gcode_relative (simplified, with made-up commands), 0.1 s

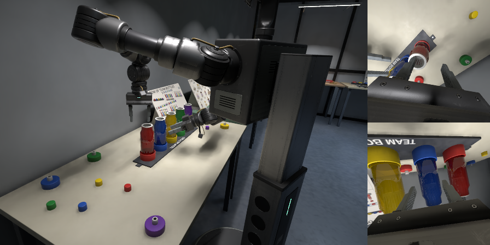R 418 134 125, 63 65 -43, -72 69 0, 66. L 418 319 220, 0 0 -100, 53 85 0, 66. Base. Camera -385 746 537, 71 -61 -34, -64 -77 4

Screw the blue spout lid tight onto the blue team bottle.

T2 G91 G1 X3.0 Y24.5 Z1.5 A-0.1 B0.0 C0.8 S78.9
